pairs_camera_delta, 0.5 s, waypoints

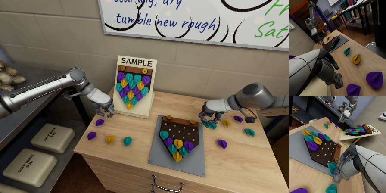R 299 119 681, 1 69 72, -93 -26 27, 0, tips 18 40 122, 20 58 123, 7 48 68, -11 46 60. L -193 97 708, 4 76 65, -97 -13 21, 5, tips 17 -36 122, 19 -67 123, 7 -46 79, -11 -43 71. Base. Camera 636, 0 -72 -69

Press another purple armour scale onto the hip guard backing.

R: position x=-66 y=+58 z=-36 rotation rx=-1.1 ry=-3.1 rz=-3.5 thumb thumb_x=+3 thumb_y=+25 thumb_z=-12 index index_x=+4 index_y=-22 index_z=-15 middle middle_x=+0 middle_y=+0 middle_z=+0 ring ring_x=+0 ring_y=+1 ring_z=+0 | L: position x=-44 y=+12 z=+26 rotation rx=-0.1 ry=+0.4 rz=+0.3 grip=+1 thumb thumb_x=+0 thumb_y=+0 thumb_z=+0 index index_x=+0 index_y=+0 index_z=+0 middle middle_x=+0 middle_y=+0 middle_z=+0 ring ring_x=+0 ring_y=+0 ring_z=+0 | base forward=+0 left=+0 turn_left=+0.0
